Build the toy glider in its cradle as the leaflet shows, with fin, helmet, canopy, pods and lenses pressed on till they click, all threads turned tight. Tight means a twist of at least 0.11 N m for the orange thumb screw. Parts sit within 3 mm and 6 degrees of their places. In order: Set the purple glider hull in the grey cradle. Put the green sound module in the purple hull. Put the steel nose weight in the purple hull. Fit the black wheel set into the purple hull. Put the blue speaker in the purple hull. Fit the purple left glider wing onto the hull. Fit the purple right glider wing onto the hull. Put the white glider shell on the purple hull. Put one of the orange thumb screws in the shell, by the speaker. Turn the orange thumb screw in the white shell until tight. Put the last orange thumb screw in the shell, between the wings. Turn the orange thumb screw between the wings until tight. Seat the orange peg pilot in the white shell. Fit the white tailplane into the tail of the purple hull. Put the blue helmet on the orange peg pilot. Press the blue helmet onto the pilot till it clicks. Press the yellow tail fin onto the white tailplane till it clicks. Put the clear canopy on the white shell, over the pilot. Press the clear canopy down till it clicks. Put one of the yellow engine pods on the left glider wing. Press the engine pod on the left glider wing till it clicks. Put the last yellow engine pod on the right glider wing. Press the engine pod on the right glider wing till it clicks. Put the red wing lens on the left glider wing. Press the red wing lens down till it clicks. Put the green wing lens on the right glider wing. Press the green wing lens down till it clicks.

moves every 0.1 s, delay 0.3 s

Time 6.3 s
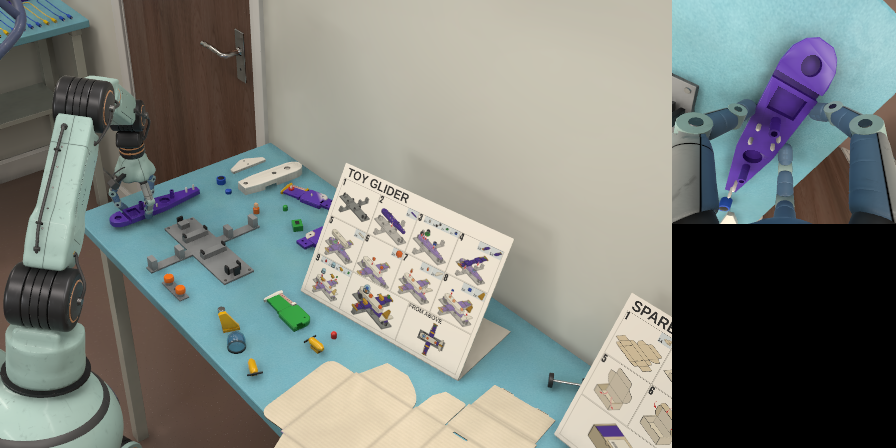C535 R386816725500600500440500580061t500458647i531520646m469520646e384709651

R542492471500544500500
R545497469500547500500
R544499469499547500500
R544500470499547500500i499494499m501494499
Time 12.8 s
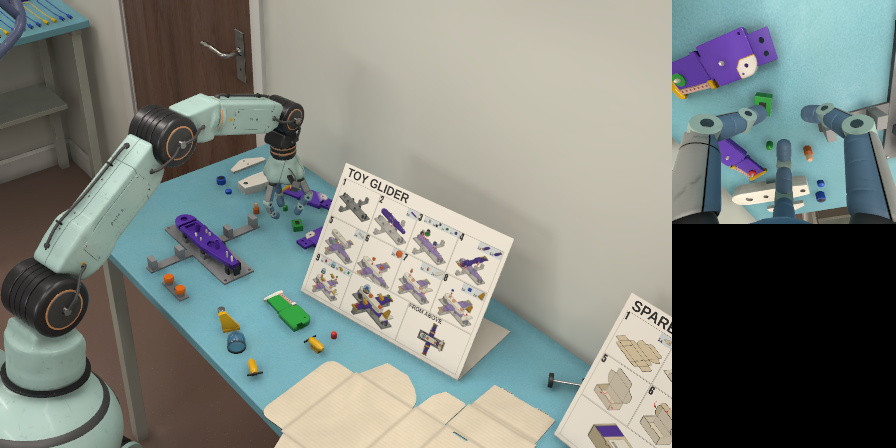C535 R478808708499600500401499510043t500470646i525514645m474515645e423724645

hold
hold
hold
R499506502
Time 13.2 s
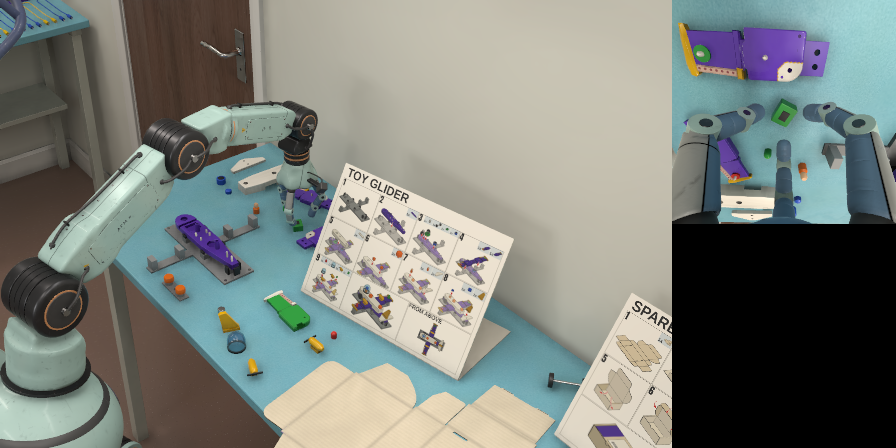C535 R484812709499600499402499480047t500468646i527516646m473515646e427732647

R499512503500501499500
R500514502
R500513500
R500508500
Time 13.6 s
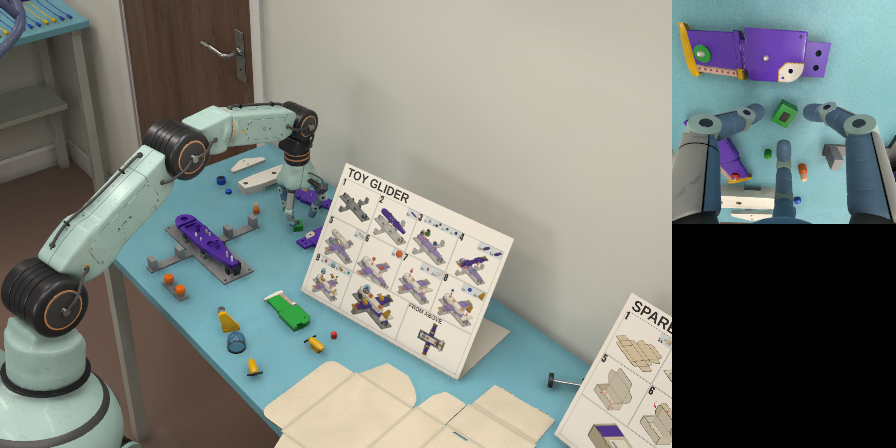C535 R484812709500600500402500480047t500468646i528516646m473515646e427732647

hold
hold
Rt500505500i497498500m504498500
hold
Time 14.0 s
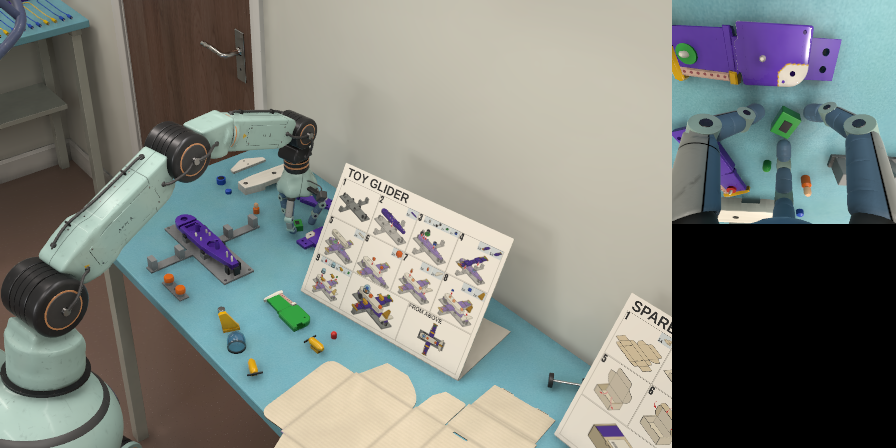C535 R484818710500600499402500481047t500468646i528516646m473515646e428734648

Rt500505500i497498500
Rt500505500i497498500m504498500
Rt500505500i497498500m504498500
Rt500505500i497498500m504498500
Rt500505500i497498500m504498500
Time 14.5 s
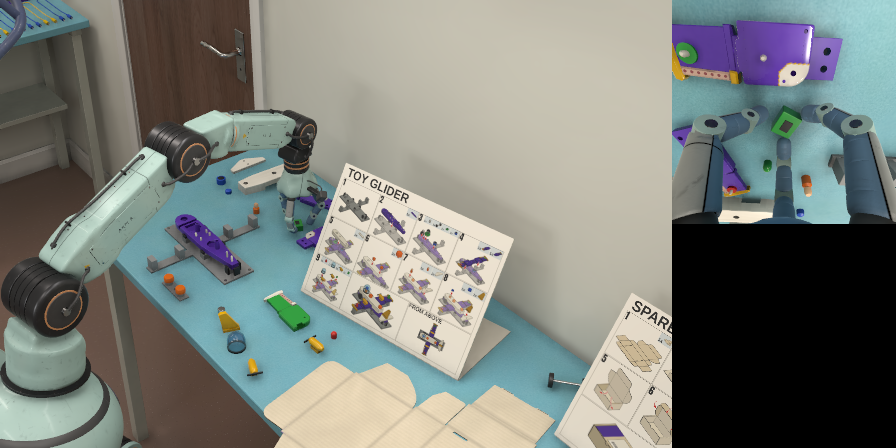C535 R484818710500600500402500481040t500473646i525515646m476514646e428734648

Rt500505500i501501500m499500500
Rt500505500i501501500m499501500
Rt500505500
Rt500505500
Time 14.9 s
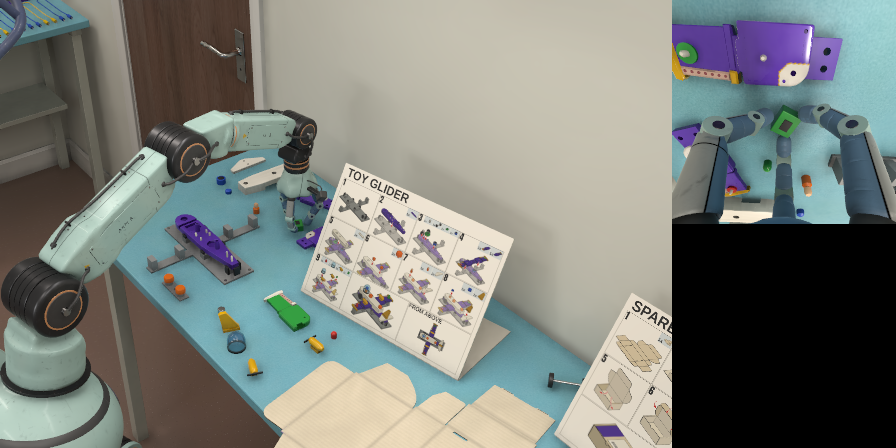C535 R484818710500600500402500481031t500479646i523513647m479512647e428734648

Rt500505500
Rt500505500
Rt500505500
Rt500505500
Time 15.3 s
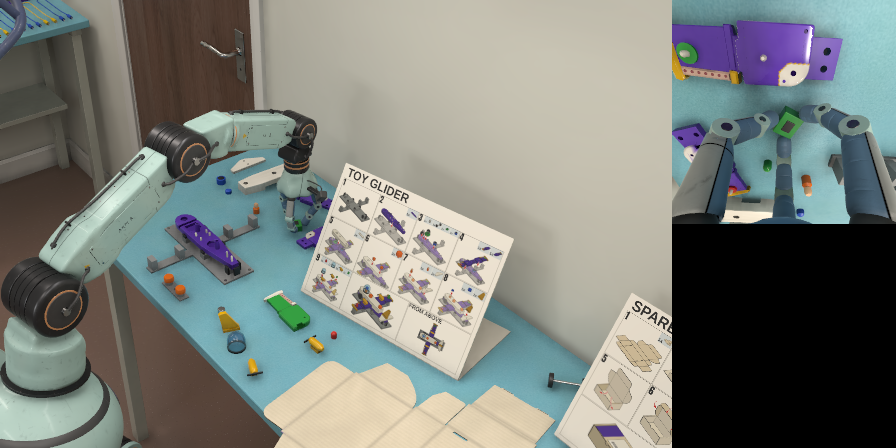C535 R484818710500600500402500481029t500485647i524514647m478513647e428734648

Rt500505500
Rt500501499i498499499m502499499
Rt500504498i493496498m507496498
Rt500502500i496498500m504497500
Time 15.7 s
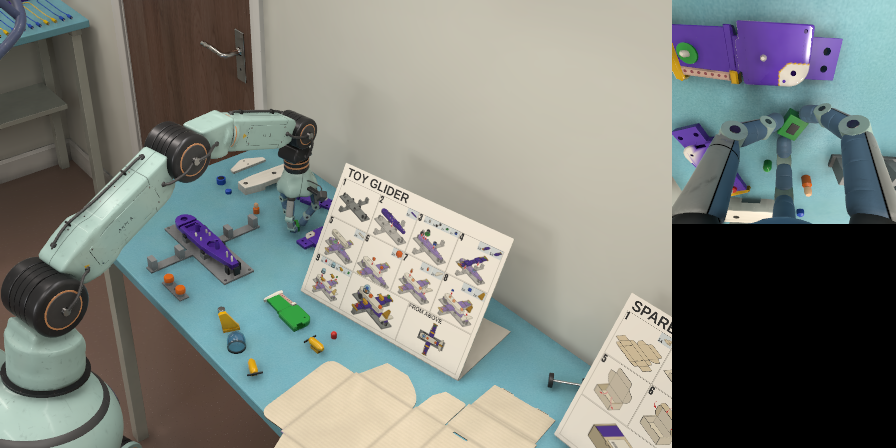C535 R484818710500600500402500481025t500491647i524514647m478513647e428734648

Rt500501500i499500500m502499500
Rt500504498i495498498m506498498
Rt500506496i492496496m508496496
Rt500505497
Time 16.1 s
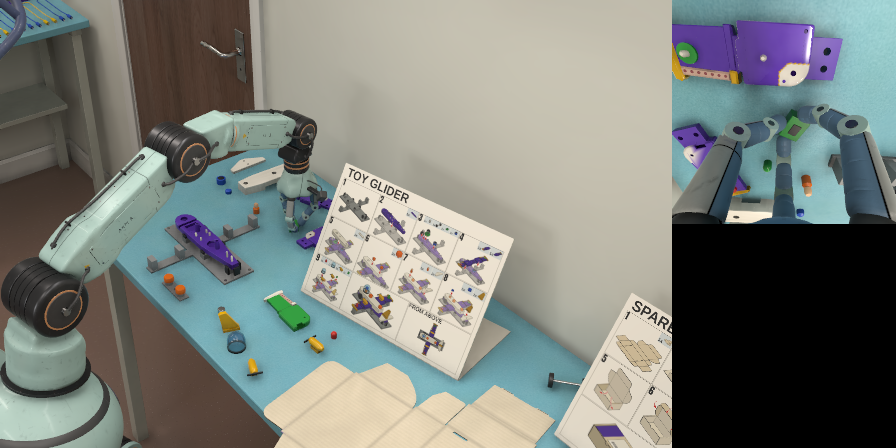C535 R484818710500600500402500481020t500494646i522512646m480511647e428734648

hold
hold
Rt500502499i496498499m504498499
Rt500501500i500500501m500500501
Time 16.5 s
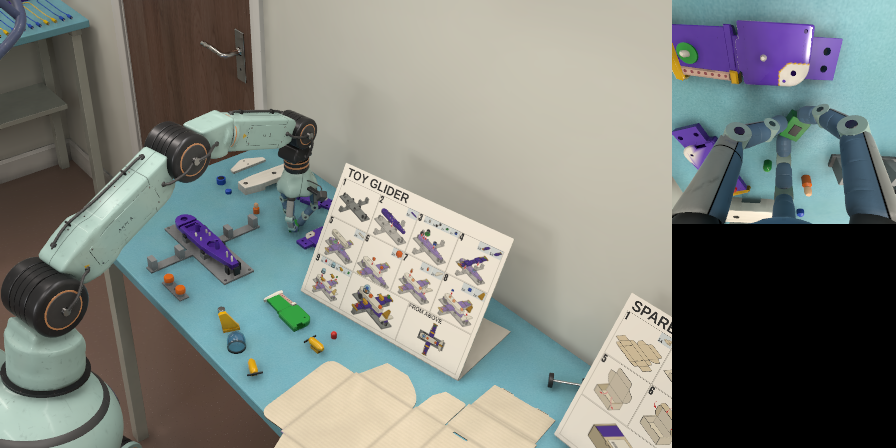C535 R484818710500600500402500481019t500495645i522512646m480511646e428734648

Rt500498500i502501500m498501500
Rt500496500i503502500m497502500
Rt500483500i509505499m491505499
Rt500475501i513508500m488507500
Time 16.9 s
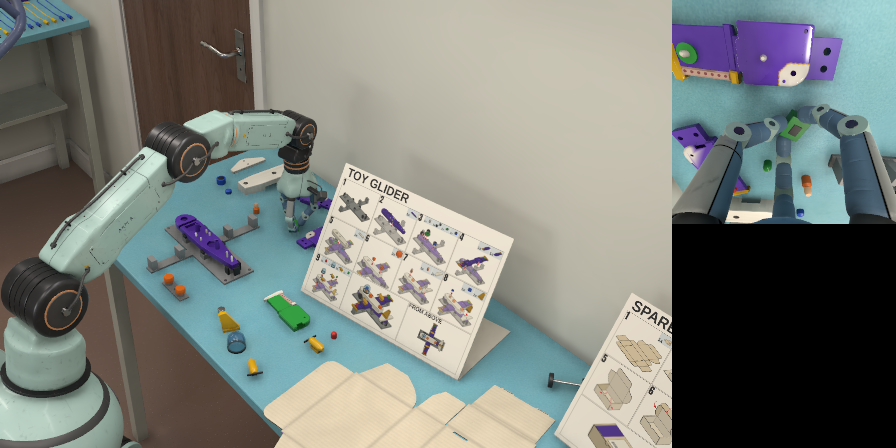C535 R484818710500600500402500481020t500495646i523513646m479511647e428734648

Ri508505501m493504500
Ri501501500m500501500
Ri495497500m503499500
Ri494497500
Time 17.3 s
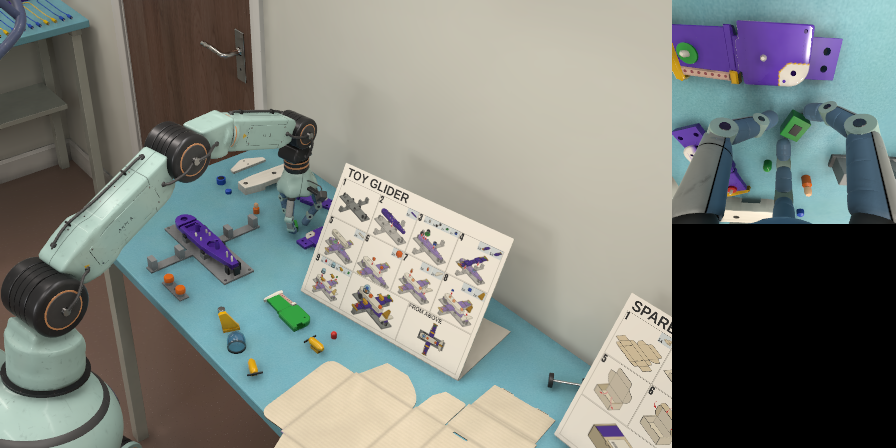C535 R484818710500600500402500481036t500484646i528516646m474514646e428734648

R500497500500502500500
R500491500500505500500
R499488500500515500500
R498492499500529500500
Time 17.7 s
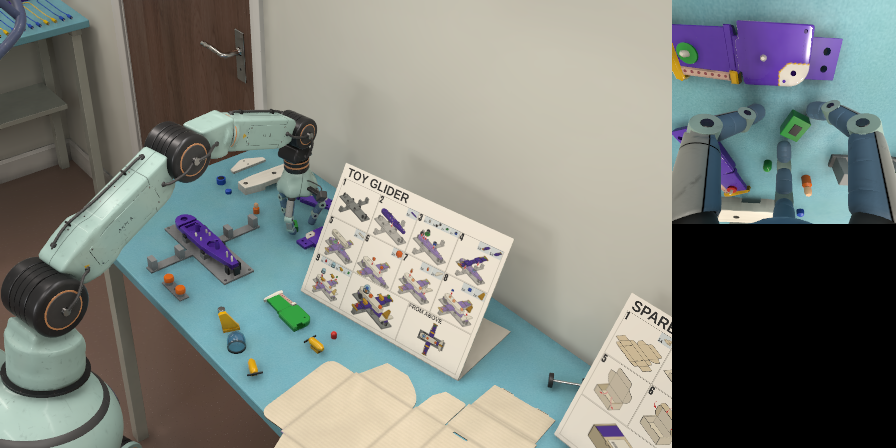C535 R484818710500600500402500481050t500468647i530517646m471517647e428734648

R498496499500541500500
R498497500501548500500
R498498500501551500500
R498499499500551500500
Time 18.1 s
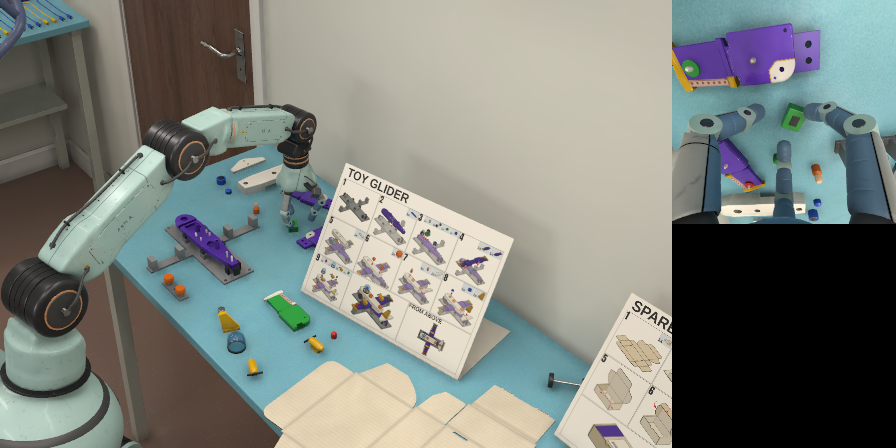C535 R483814710500600500400500505048t500468647i528516647m472516647e427732647

R498499499500551500500
R498498500500551500500
R498498500500552500500
R498498500500551500500
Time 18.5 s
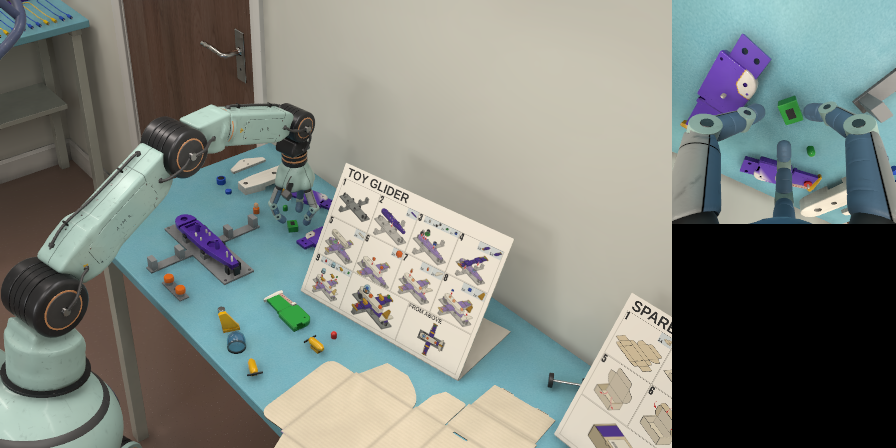C535 R482813710500600500431500572048t500468647i528516647m472516647e426730647

R498498499500551500500
R498498499500552500500
R498498499500552500500
R498498500500551500500
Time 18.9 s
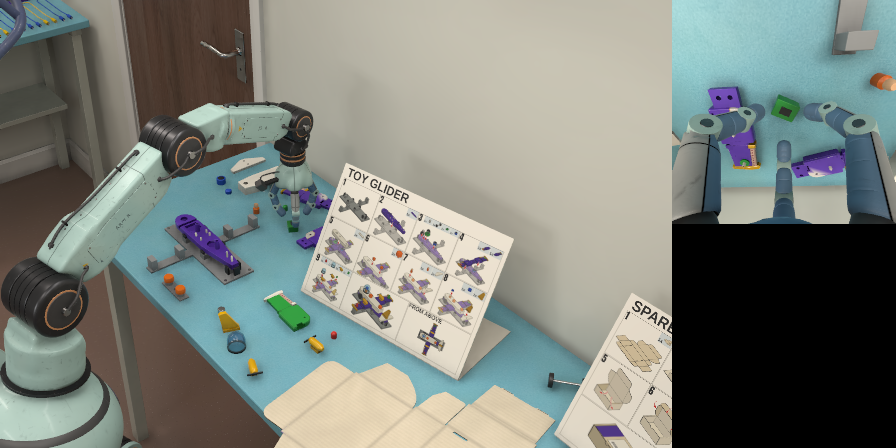C535 R482812710501600500501500600048t500468647i528516647m472516647e426729647

R498499500501549500500
R498499500501545500500
R498499499500537500500
R499500499500526500500
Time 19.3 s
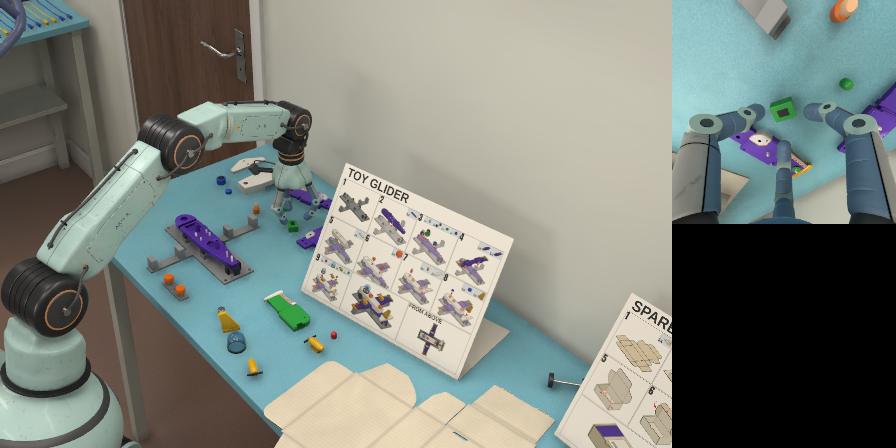C535 R481812709500600500564500577048t500468647i528516647m472516647e425728646

R500501500500514500500
R500500500500506500500
hold
hold
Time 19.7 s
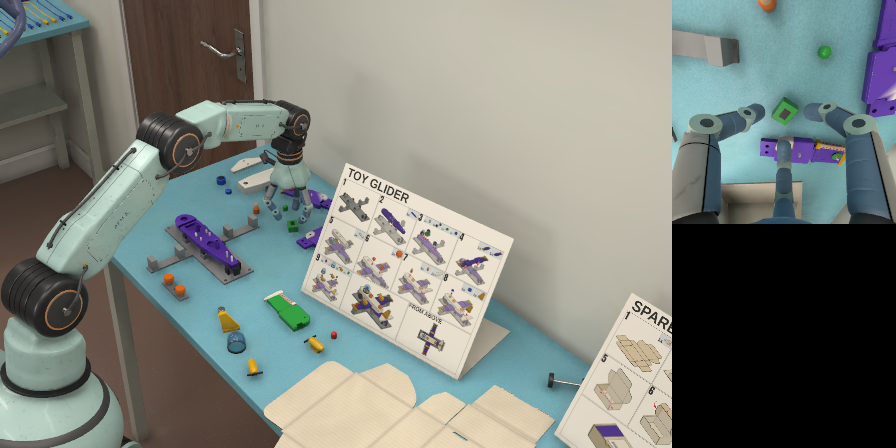C535 R480811709500600500597500526048t500468647i528516647m472516647e425727646

hold
R499508500
R499514499500499500500
R499516499
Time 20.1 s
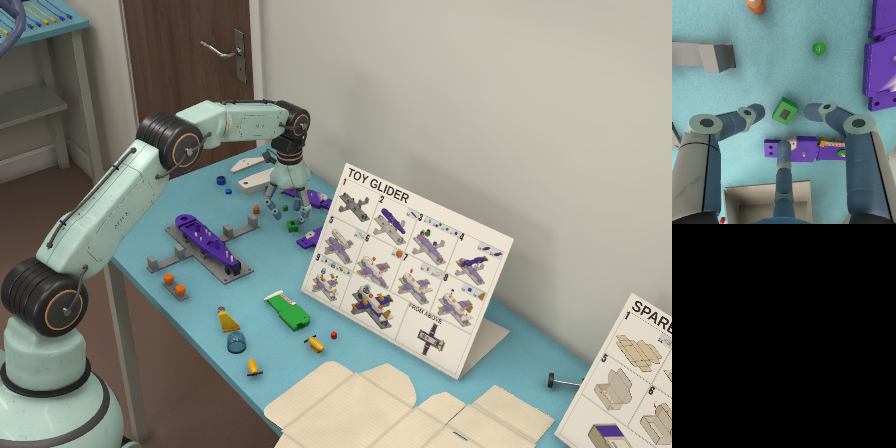C535 R480811709500600500598500517048t500468647i528516647m472516647e425727646

R500514499
R500509500
hold
hold
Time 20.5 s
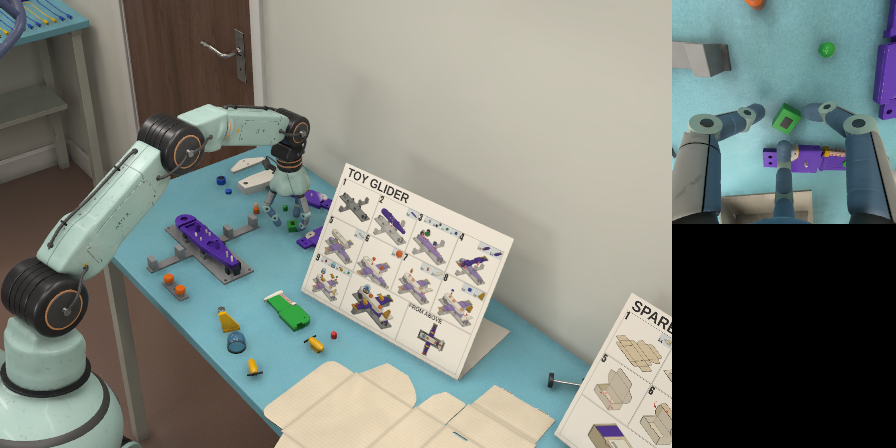C535 R480817709500600500598500518048t500468647i528516647m472516647e425728647

Rt500505500i496497500m504497500
hold
Rt500505500i496497500m504498500
Rt500505500i496498500m504498500
Rt500505500i495498500m504498500
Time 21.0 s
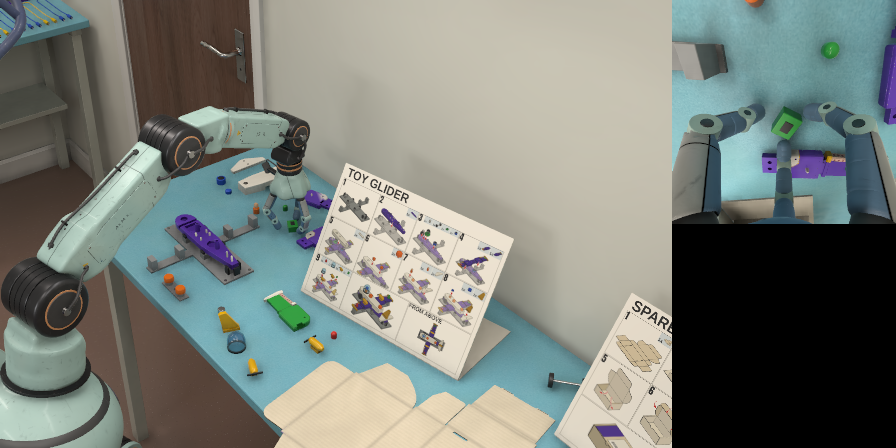C535 R480818709500600500598500518048t500469647i528516647m472516647e425729647

Rt500505500i495498500m504498500
Rt500505500i498499500m502499500
Rt500505500i500500499m500500499
Rt500505500
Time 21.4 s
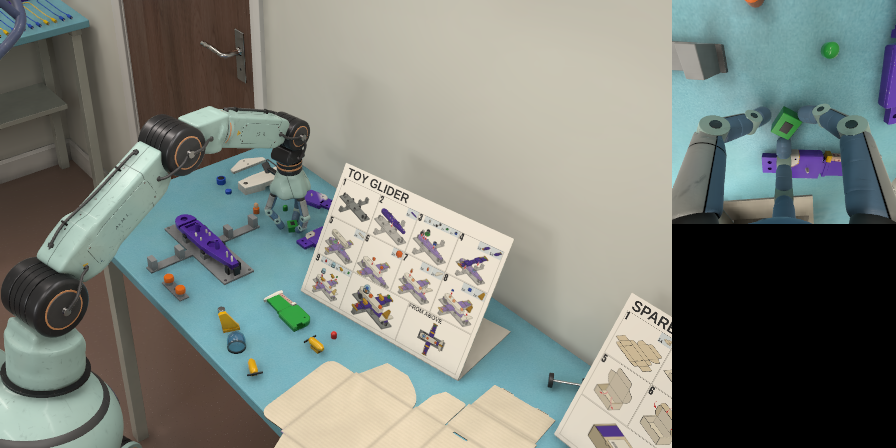C535 R480818709500600500598500518034t500477647i522513647m477513647e425729647

Rt500505500i500501500
Rt500505500m500501500
Rt500502499i497499499m503499499
Rt500504497i493496497m507496498
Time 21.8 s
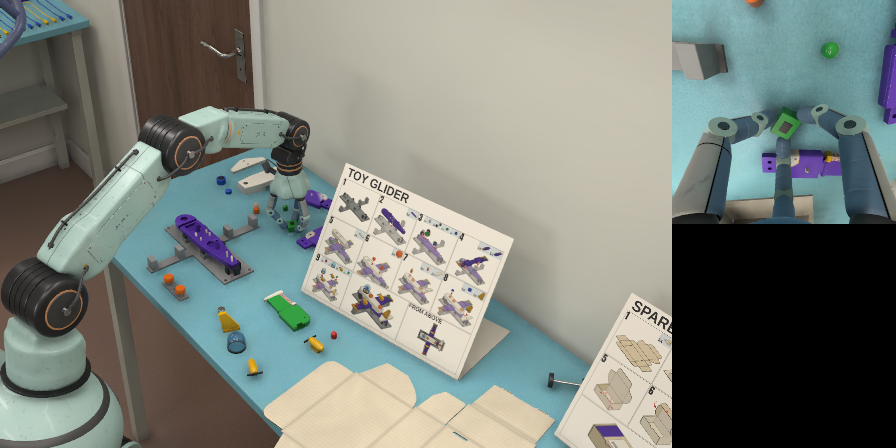C535 R480818709500600500598500518029t500483647i522512646m477512646e425729647

Rt500504497i491495496m509495497
Rt500505498
hold
hold
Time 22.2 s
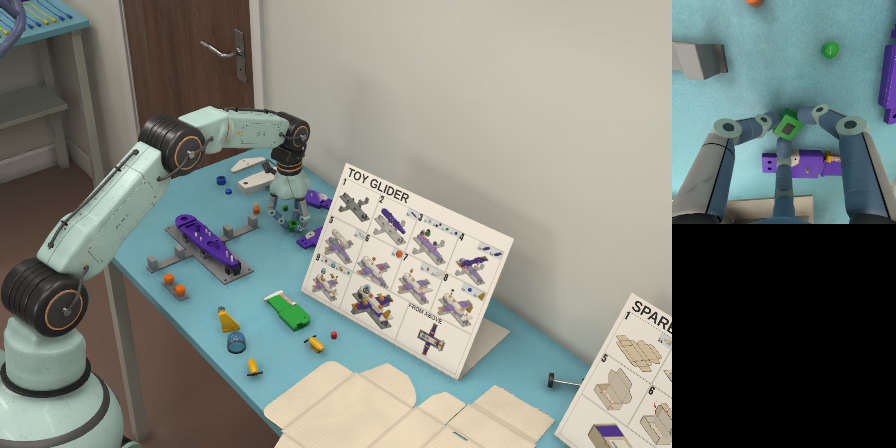C535 R480818709500600500598500518027t500486646i522513647m478513646e425729647

R499492500t500504498
R497482499500501500500
R491472498500505500500
R482468497500510500500
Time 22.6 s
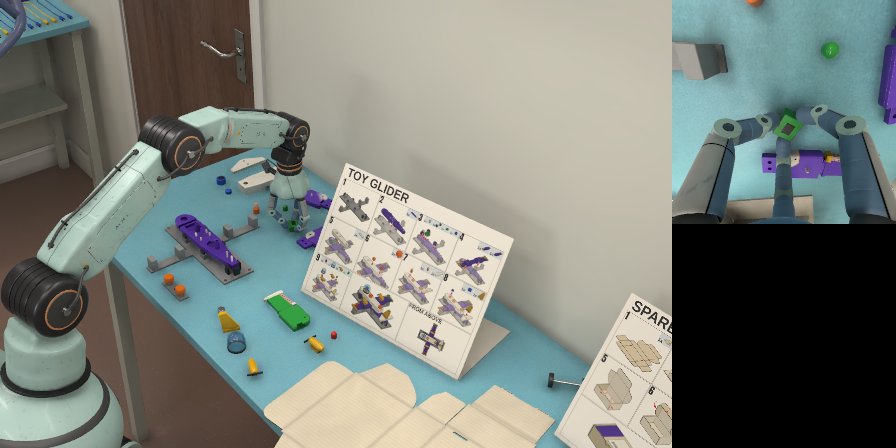C535 R480818709500600500598500518024t500487646i521512646m479512646e425729647

R469471496500517500500
R458478494500523500500
R450486493500527500500
R446492492500529501500
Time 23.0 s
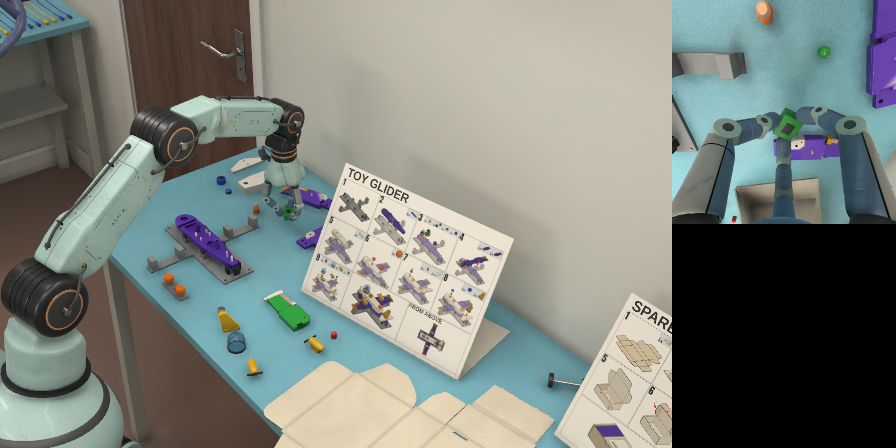C535 R477809709500600500599500513024t500487646i521512646m479512646e422722644

R445494491500530501500
R446494491499529501500
R446496492499529501500
R448500492500528500500
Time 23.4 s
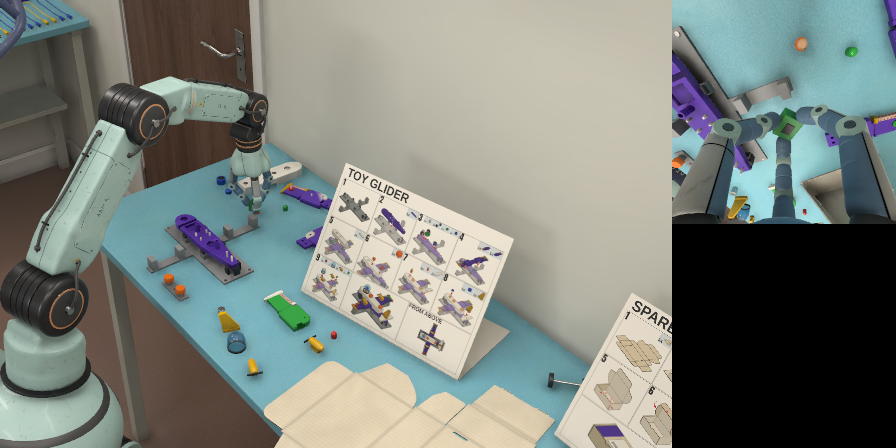C535 R454801705501600501596500472024t500487646i521512646m479512646e409707638

R456511493500524500500
R468520495500518501500
R482522498500511501500
R493518499
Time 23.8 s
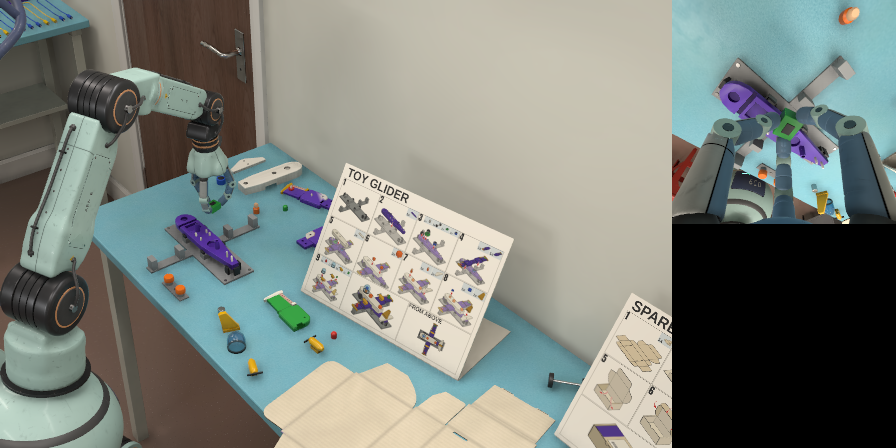C535 R431800702501600500575499434024t500487646i521512646m479512646e398697632

R499510499
R500503500
hold
hold
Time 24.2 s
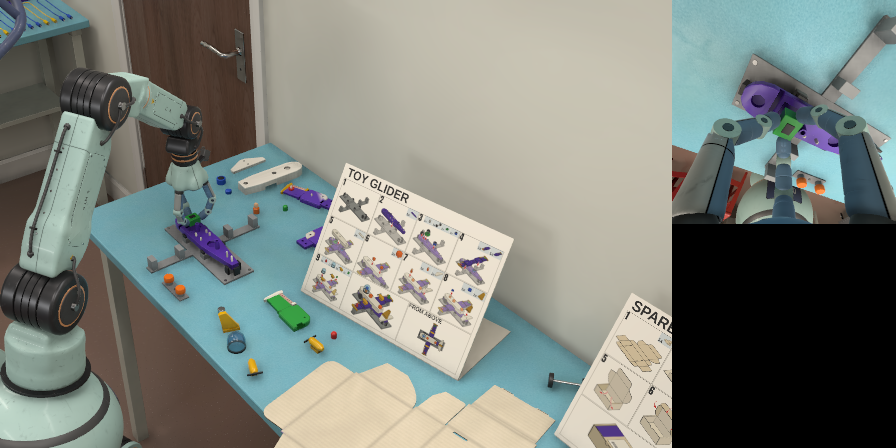C535 R421808700500600500562500421024t500487646i521512646m479512646e396697633

R500500501499501501500
R500501501498501502500
R500503500498501502500
R500505500
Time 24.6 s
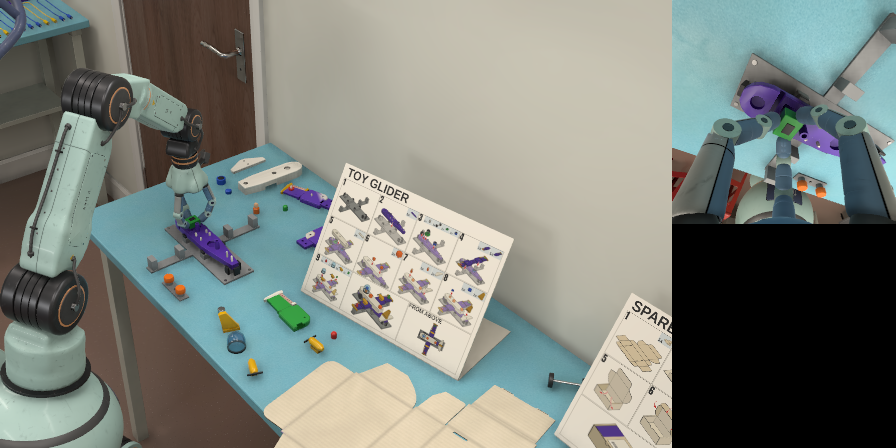C535 R421809700500600500562500421024t500487646i521512646m479512646e396697633

R500506500
R500505500
Rt500502499i493496498m508496497
R500502500m509496497
